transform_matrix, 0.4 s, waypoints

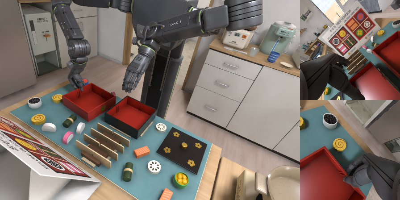R 439 -184 778, -5 46 -89, 8 -88 -46, 2, tips 14 31 105, 20 47 106, 3 45 104, -11 41 103, -23 41 92. L 419 85 921, 0 0 -100, -100 0 0, 81, tips 13 10 103, 18 -89 104, 3 -90 105, -11 -90 102, -24 -88 86. Base. Camera 927 381 1281, -75 -31 -59, -48 86 17
right matrix: 0.995 0.084 -0.048 0.439 0.097 -0.882 0.460 -0.184 -0.003 -0.463 -0.886 0.778; gripper: 0.002; thumb: 0.014 0.031 0.105; index: 0.020 0.047 0.106; middle: 0.003 0.045 0.104; ring: -0.011 0.041 0.103; little: -0.023 0.041 0.092
left matrix: 0.004 -1.000 -0.002 0.419 -1.000 -0.004 0.000 0.085 0.000 0.002 -1.000 0.921; gripper: 0.081; thumb: 0.013 0.010 0.103; index: 0.018 -0.089 0.104; middle: 0.003 -0.090 0.105; ring: -0.011 -0.090 0.102; little: -0.024 -0.088 0.086
base: 0.000 0.000 0.000

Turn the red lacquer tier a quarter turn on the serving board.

right matrix: 0.995 0.085 -0.048 0.439 0.097 -0.880 0.466 -0.183 -0.002 -0.468 -0.884 0.786; gripper: 0.000; thumb: 0.015 0.053 0.095; index: 0.017 0.033 0.100; middle: 0.003 0.041 0.103; ring: -0.010 0.037 0.101; little: -0.023 0.041 0.091
